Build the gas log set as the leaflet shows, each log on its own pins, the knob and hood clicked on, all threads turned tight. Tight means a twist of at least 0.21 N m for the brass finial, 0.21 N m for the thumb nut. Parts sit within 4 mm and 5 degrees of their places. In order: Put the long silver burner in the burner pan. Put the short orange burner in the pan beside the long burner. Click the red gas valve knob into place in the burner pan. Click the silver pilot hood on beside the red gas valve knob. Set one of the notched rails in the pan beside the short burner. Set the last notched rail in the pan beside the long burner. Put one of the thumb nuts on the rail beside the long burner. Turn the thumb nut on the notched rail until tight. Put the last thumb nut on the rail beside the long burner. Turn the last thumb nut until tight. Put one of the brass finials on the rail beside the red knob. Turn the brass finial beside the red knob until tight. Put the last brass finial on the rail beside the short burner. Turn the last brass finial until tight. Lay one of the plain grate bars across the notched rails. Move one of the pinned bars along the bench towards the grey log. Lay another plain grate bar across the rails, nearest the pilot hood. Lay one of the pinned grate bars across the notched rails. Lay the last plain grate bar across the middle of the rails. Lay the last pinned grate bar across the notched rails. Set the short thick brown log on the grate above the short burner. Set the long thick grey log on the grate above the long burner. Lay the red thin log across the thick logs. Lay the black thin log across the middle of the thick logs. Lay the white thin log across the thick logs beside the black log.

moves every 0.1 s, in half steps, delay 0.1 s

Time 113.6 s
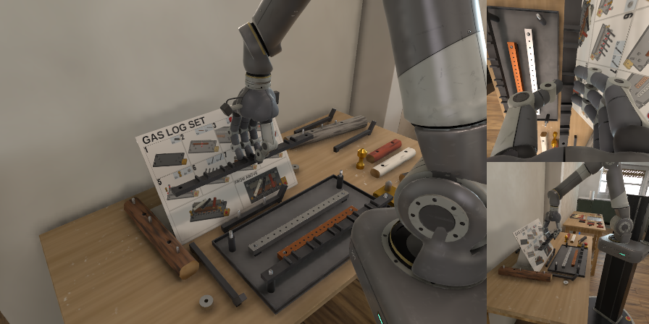C532 R504620435491600496441498581017t500479675i530520678m500519678r470519677e543490368

R579554482
R576552484
R565544484
R551532487
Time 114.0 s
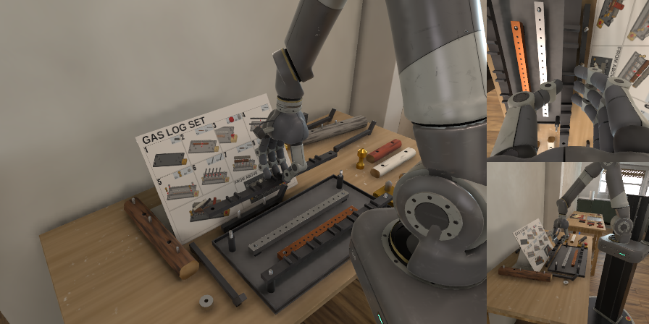C532 R520633432491600496442498581017t500479675i530520678m500519678r470519677e545490371

R536520492
R524510495
R511502495498500501500t500537480i500476489
hold
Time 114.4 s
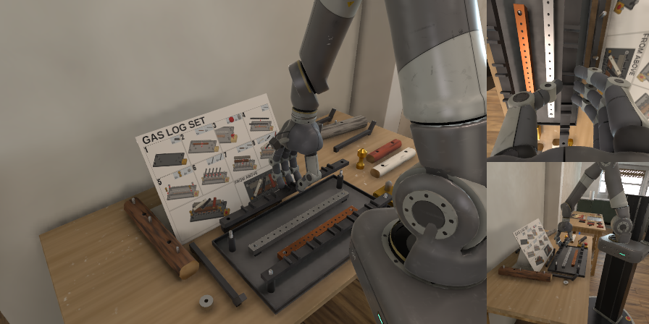C532 R526637430491599495441499581017t500479675i530519678m500519678r470519677e545491373

hold
hold
R502500499503500501500
R502508499507500501500
